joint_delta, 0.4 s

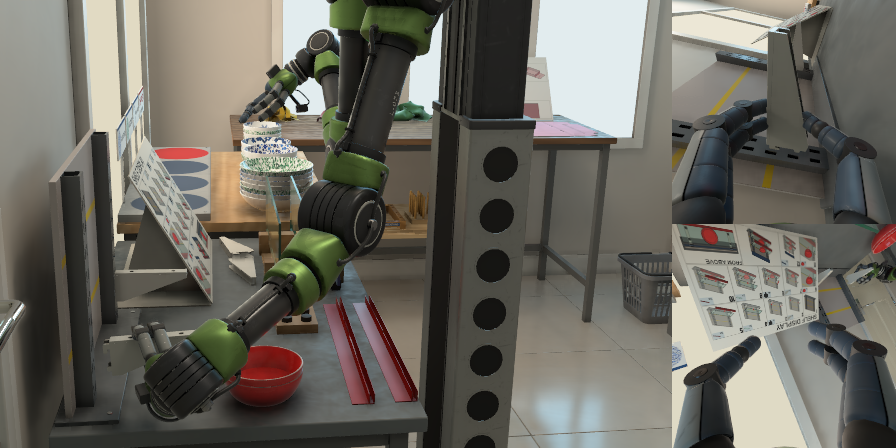R joints 87 -6 139 55 -107 -146, 274 -432 286, 64 55 -53, -46 83 31, 52, tips 0 -35 145, 12 34 147, -12 34 147. L joints 43 17 55 45 -102 -117, 478 314 54, 28 -96 6, -8 -9 -99, 30, tips 0 25 144, 12 -22 146, -12 -23 146. Torso joints 656. Base. Camera 395 1522 591, -15 -95 -28, -99 15 2

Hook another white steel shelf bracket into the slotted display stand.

R500500500500500500501t500500500i500500500m500500500 L497507490504504498485t500476492i500520492m500524490 B500500500
